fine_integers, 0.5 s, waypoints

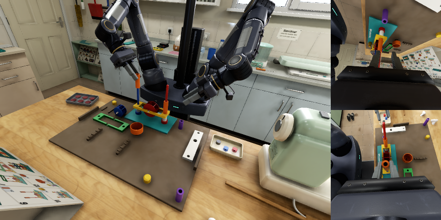R 386 -76 222, 0 67 -74, 100 0 0, 20. L 388 168 178, 19 -69 -70, 96 26 0, 33. Base. Camera 935 299 491, -77 -31 -56, -42 90 7
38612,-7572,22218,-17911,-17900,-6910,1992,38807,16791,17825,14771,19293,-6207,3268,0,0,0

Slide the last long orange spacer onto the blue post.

38550,-7627,13845,-18073,-17769,-6950,0,38782,16804,17841,14790,19284,-6158,3268,10,4,2
